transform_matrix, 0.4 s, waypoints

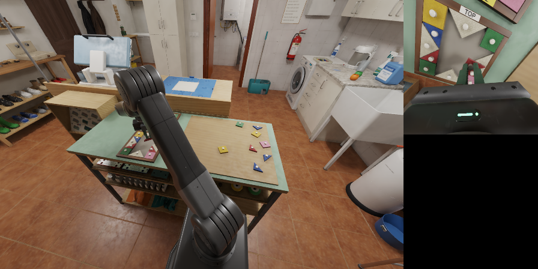R 472 458 83, 1 -1 -100, 47 -88 1, 12. Base. Head 11 42. Camera -87 19 666, 73 14 -67, 20 -98 0
matrix: 0.883 0.468 0.007 0.472 0.468 -0.883 -0.005 0.458 0.004 0.008 -1.000 0.083; gripper: 0.012
base: 0.000 0.000 0.000
head: 0.197 0.732

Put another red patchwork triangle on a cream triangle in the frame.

matrix: 0.824 0.566 -0.002 0.407 0.566 -0.824 -0.003 0.526 -0.003 0.001 -1.000 0.075; gripper: 0.001
